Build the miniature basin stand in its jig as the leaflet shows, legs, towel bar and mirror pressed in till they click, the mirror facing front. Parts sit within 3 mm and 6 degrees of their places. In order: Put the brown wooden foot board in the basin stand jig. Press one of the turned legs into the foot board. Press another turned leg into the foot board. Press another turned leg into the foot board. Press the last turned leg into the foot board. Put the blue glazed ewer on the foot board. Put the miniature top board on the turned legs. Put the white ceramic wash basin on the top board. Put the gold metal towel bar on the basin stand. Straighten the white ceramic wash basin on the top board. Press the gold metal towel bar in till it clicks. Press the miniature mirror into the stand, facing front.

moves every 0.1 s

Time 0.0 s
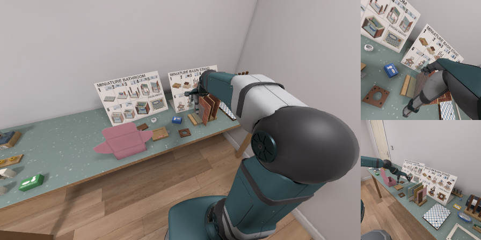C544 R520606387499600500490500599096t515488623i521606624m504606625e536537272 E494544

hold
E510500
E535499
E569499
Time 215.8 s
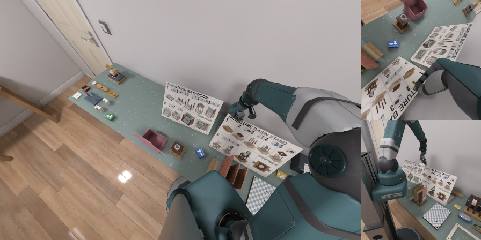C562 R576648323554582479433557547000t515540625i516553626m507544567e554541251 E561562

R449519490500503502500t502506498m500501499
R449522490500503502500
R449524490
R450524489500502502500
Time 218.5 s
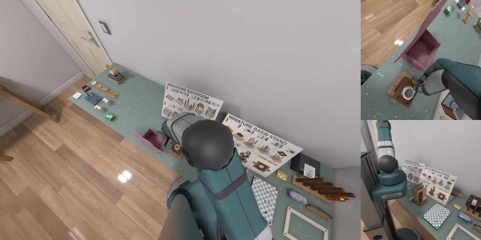C562 R486693305543587474432550554000t516540625i516553626m507545566e510560264 E561562

R501511500503497501500
R501509500503497501500
hold
hold
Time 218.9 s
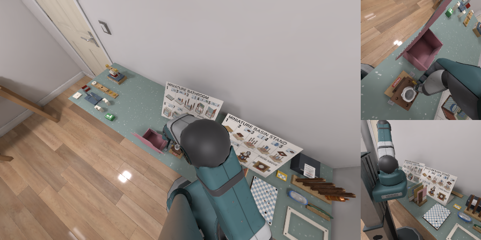C562 R486697305543588478429547552000t516540625i516553626m507545566e510562265 E561562

R500500500
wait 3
R500502500
R500504500
R500504500
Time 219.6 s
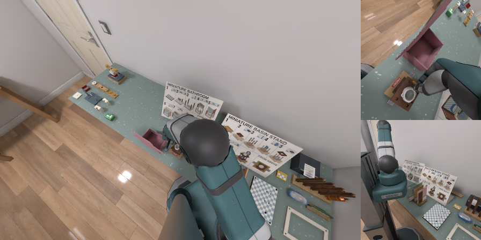C562 R486698305543588478429547552000t516540625i516553626m507545566e510562266 E561562

R500504500t500506498i501493498
hold
hold
hold
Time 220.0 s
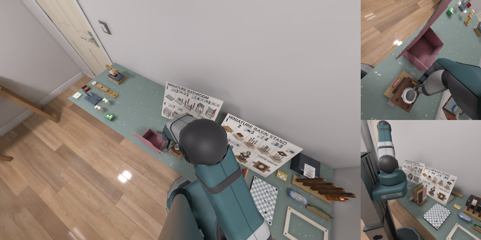C562 R486699305543588478429547552000t515539625i516552626m507545566e509563266 E561562

hold
hold
Rt500504499i500497499
R500499500t500501500i500501500
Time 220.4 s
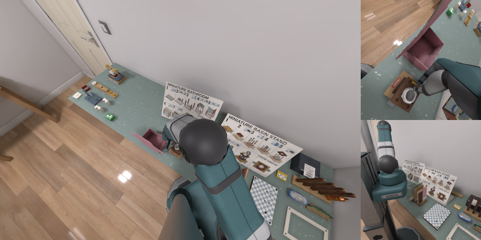C562 R486699305543588478429547552000t515539625i516552626m507545566e509563266 E561562

Rt500498500i500502500
Rt500496499i499505500
Rt501495499i499509500m500500502
Ri498511500m500499505
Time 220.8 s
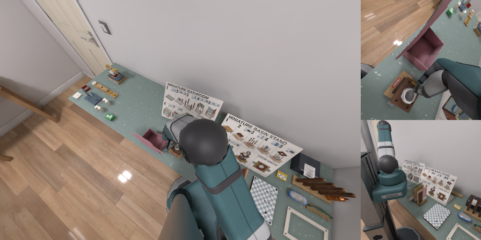C562 R486699305543588478429547552000t515535624i516555626m507545567e509563266 E561562

Rt500500499i499505499m500499505
Rt500502500i500501499m500500502
Ri500498500m500500502
R499499500m500500502
Ri500499500
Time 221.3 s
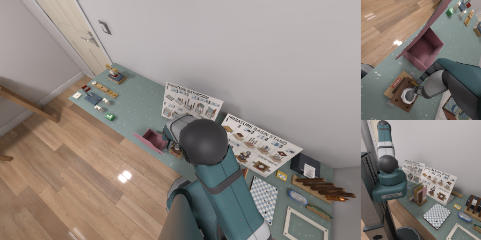C562 R486699305543588478429547552002t515535624i516559626m507544572e509563266 E561562

R499498501m500500502
R499497501
R498496501
R498495500
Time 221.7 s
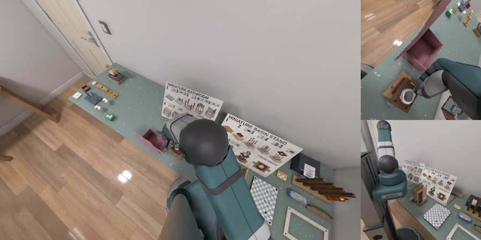C562 R485698306543588478429547552001t515535624i516558625m507544574e509562266 E561562

R498495500
R499497500
hold
R500499500
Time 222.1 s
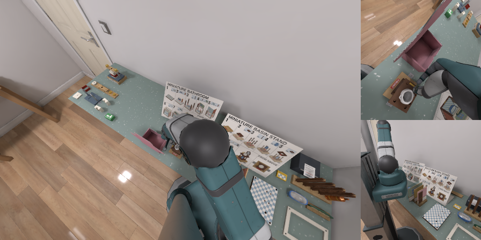C562 R484696306543588478429547552001t515535624i516558625m507544574e509562265 E561562

hold
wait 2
R501501499t500505500i501496500
R502501499
R502503499t500505500i501495500
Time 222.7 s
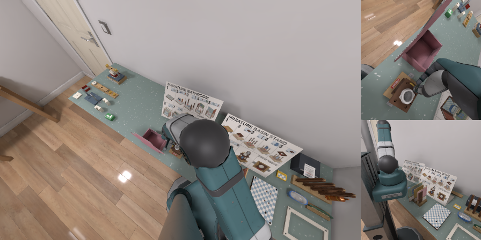C562 R485696306543588478429547552000t516538624i516556626m507544574e510562265 E561562

R501506499t499505500i500495500
R501508499t500503499i500497499
R501509500t501507497i501493497m500500499
Ri501494497m500500498
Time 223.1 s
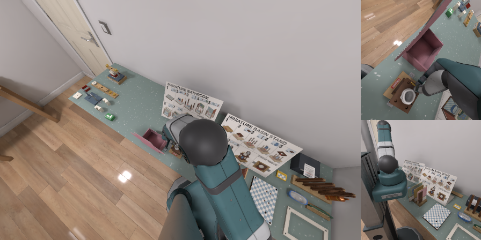C562 R485698306543588478429547552000t514538625i517551626m507544574e509563266 E561562

Rt502512497i500498499m500500497
R501504499t503515496i500499499
Rt503517495i500498498m500500498
Rt503519495i501493498
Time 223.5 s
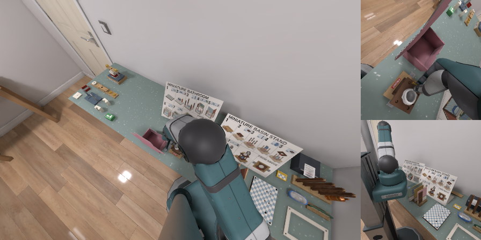C562 R485700306543588478429547552000t514539625i517549625m507544571e509564267 E561562

Rt503518495i502491497m500500499
Rt503519494i502489496m500500499
Ri502487495m500500498
Rt503519493i502485494m500500497
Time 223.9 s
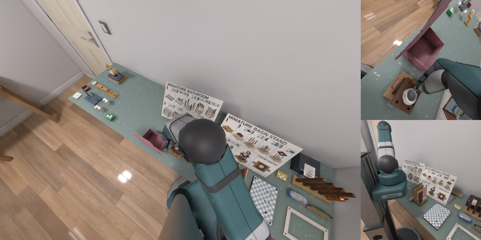C562 R485700306543588478429547552000t514541625i517551626m507544569e509564267 E561562

Rt503520493m500500497
Rt504520492i503484493m500500497
Rt504520492i503483493m500500497
hold
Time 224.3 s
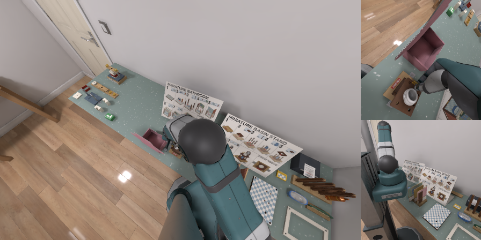C562 R485700306543588478429547552000t514542625i517551626m507544566e509564267 E561562

Rt504519493m500501498
hold
hold
hold
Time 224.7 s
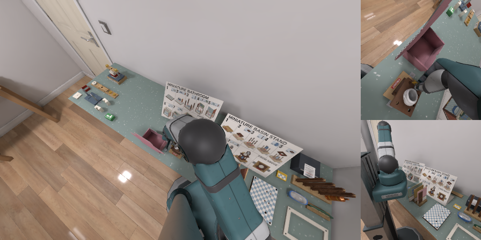C562 R485700306543588478429547552000t515543625i517552626m507545563e509564267 E561562

R501499499t503515495i502486495m500500499
Rt503512496i502489496
R501499499t503510497i502491497
R501500499t502509497i501493498
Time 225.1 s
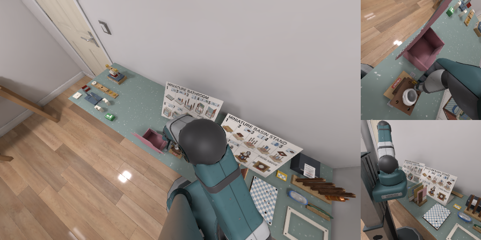C562 R486700305543588478429547552000t515542625i517552626m507545563e509564267 E561562

R501500499t502508497i501494498m500500502
R502500499t502507498m500500503
Ri501495499m500499503
R501499499m500499503
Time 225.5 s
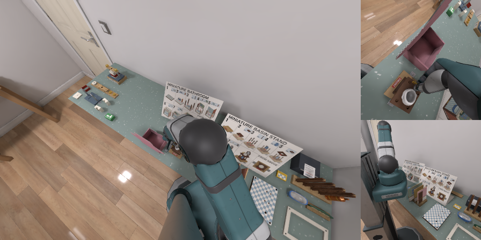C562 R486700305543588479429547552000t515541625i517553626m507544566e509563266 E561562

R501500498
Rt501507498
R501500499
hold
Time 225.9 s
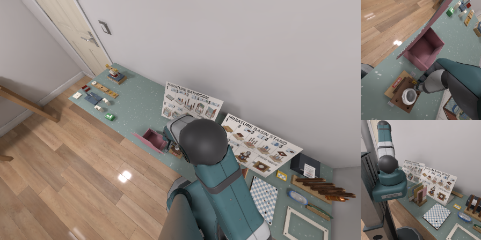C562 R486700305542588479429547552000t515542625i517553626m507544567e509563266 E561562

hold
Rt502508498i501492498
hold
Rm500500499
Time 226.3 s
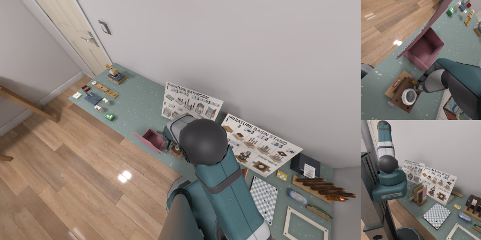C562 R486700305543588479429547552000t515541626i517552626m507544567e509563266 E561562

Rt502509497
Rt501508497i500495498
R500500500t500503499i500498499
R499499500t500499500i500501500m500500501
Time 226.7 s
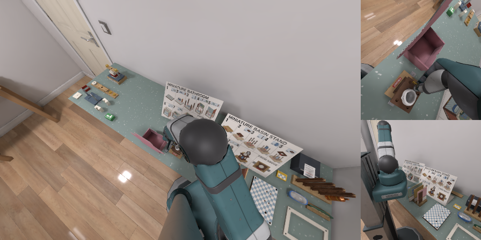C562 R486700305543588478429547552000t515539626i517551625m507544566e509563266 E561562

R499498501t500498500i500504501
R499497501t500496500i499508501
R498496501t501496499i499510500m500500503
R497495501t500497499i498511500m500500505
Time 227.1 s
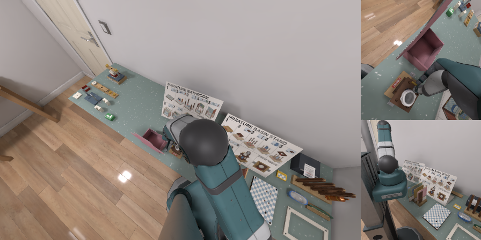C562 R485698305543588478429547552000t515535625i516557626m507544569e509563266 E561562

R497494502t500499499i499504499m500500505
R497493502i500500499
R497493501t500501500m499500502
R497494500t500501500i500498500
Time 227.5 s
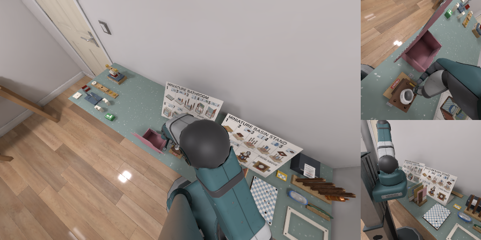C562 R484696306542588478429547552001t515535625i516559625m506544573e509561265 E561562

R498496500m500500501
hold
hold
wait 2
R505496497500501500500t500498500i500502500
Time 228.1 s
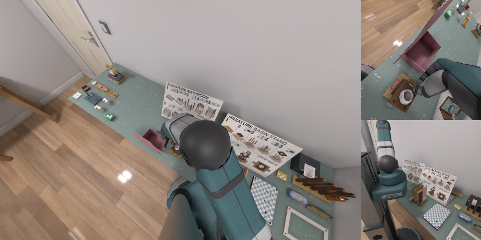C562 R484695306542588478429547552000t515535625i516558626m506544574e510561264 E561562

R511493494501501501500
R514495491503503502500
R515499490505504503500
R514503491505504504500
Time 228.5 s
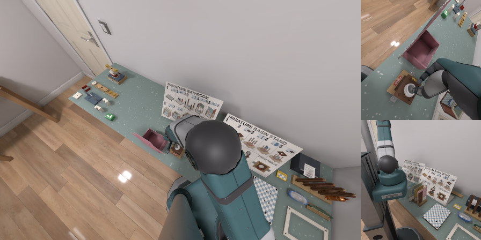C562 R489693303539590480430543557003t515534625i516560626m506544574e513557262 E561562

R513504493505504503500
R510505494503503502500
R507505496501502501500
R504505497
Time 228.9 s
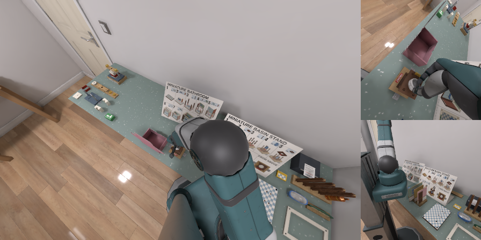C562 R493695300535592483431538562003t515533625i516560626m506544574e514556262 E561562

R503505498
R502504499
hold
hold
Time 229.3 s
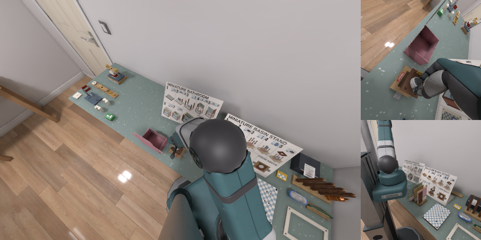C562 R494697300535592483431538562003t515533625i516560626m506544574e514556263 E561562

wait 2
R501501499
R502503499
R502504498
R502503498
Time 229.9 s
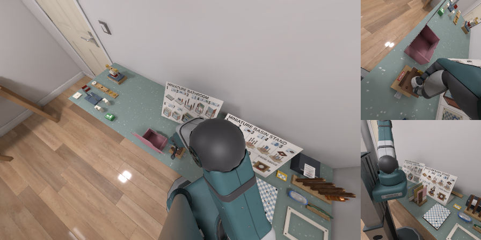C562 R494698299535592483431538562003t515533625i516560626m506544574e514557263 E561562

hold
hold
R500500500t500507500i500495500
hold
Rt500507500i501494500
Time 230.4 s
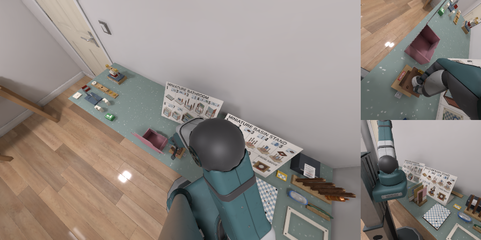C562 R494698299535592483431538562000t515538625i516557626m506544574e514557263 E561562

Rt500501499i501494499
Rt501506498i501495498
Rt501508497i501495497m500500497
R500500500i501496498
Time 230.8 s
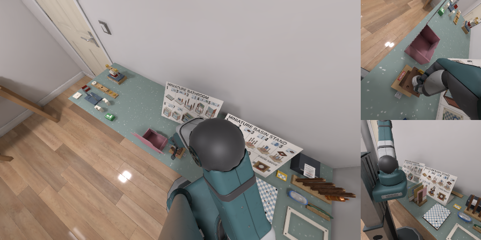C562 R494698299535592483431538562000t515539625i516555625m506544573e514557263 E561562

Rm500500497
Rm500500497
Rm500500497
hold
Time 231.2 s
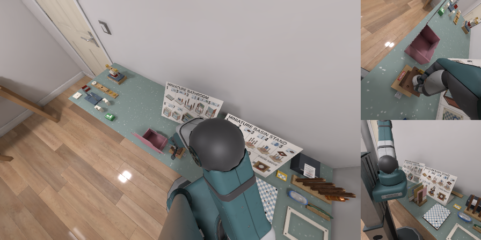C562 R494698299535592483431538562000t515540624i517556625m507544569e514557264 E561562

Ri500494498m500500497
hold
R500500500500501500500
R500498500501501501500
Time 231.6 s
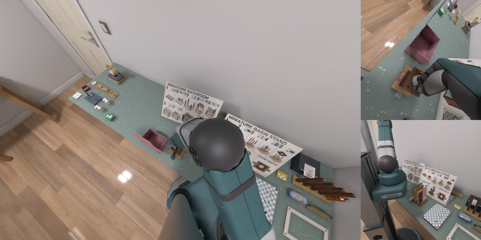C562 R494698299535592483432538562000t515540624i516555625m507544566e514557264 E561562

R501497499501501501500
R501498499501501501500
R501499499502502502500
R501499498504505504500
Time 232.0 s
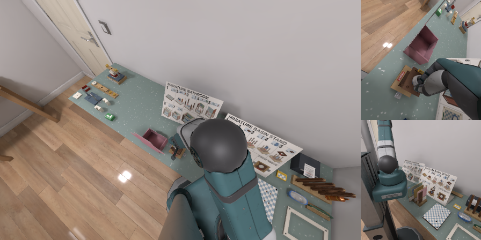C562 R494698299533593484432535565000t515540624i516555625m507544566e515556263 E561562

R501499497506507505500
R502499497506507506500
R502500498507508507500
R502501498507508508500
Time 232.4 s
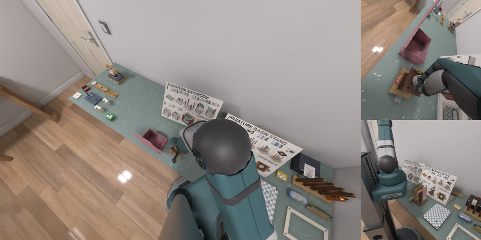C562 R495697298523597489437523574000t515540624i516555625m507544566e515555262 E561562

R502501497507508508500
R502501497507508508500
R502502497507508508500
R502502498506506507500
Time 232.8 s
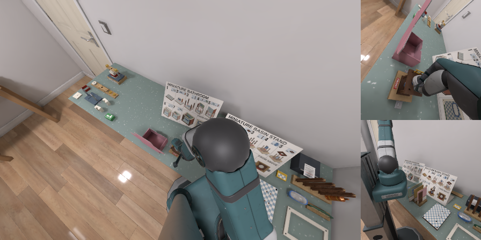C562 R495698298511599497444508583000t515540624i516555625m507544566e515556263 E561562

R501501499504505506500
hold
R500500499501501501500
hold
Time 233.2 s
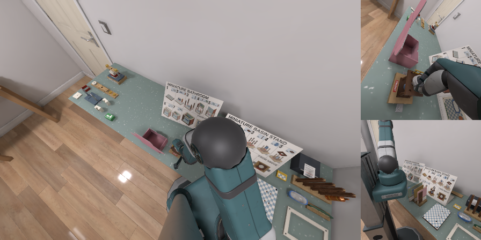C562 R495698297505600501448502585000t515540624i516555625m507544566e515558265 E561562

hold
hold
R501501500501499500500
R501502499502499500500
R501502499503499501500
